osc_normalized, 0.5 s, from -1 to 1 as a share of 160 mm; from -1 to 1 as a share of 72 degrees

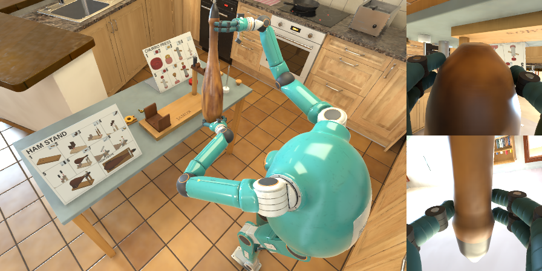R 683 -148 1357, 51 86 3, -84 50 23, 35, tips 0 -27 145, 12 24 147, -12 26 147. L 574 -62 902, 77 -48 -42, 54 84 2, 72, tips 0 46 145, 12 -38 147, -12 -48 147. Base. Camera 10 648 1788, 44 -50 -75, -71 -70 5

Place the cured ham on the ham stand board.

[0.004, 0.001, 0.002, -0.003, -0.001, -0.001, 0.68, 0.000, 0.000, 0.000, 0.000, 0.000, 0.000, 0.000, 0.000, 0.000, 0.000, 0.000, 0.000, 0.000, 0.000, 0.000, 0.10, 0.000, 0.000, 0.000, 0.000, 0.000, 0.000, 0.000, 0.000, 0.000, 0.551, 0.072, -0.012]
